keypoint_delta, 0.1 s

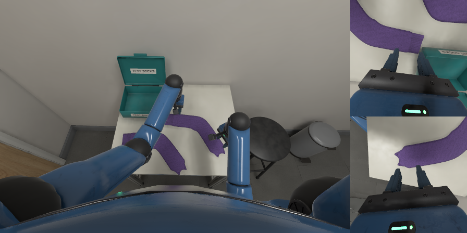R 234 741 287, 0 100 5, -47 -4 88, 40. L -5 739 463, 0 100 1, -99 0 11, 50. Base. Head 0 60. Camera 1648, 0 87 50, 100 0 0

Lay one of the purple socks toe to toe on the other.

R500518500 L500519500500501500500501500 B500500500
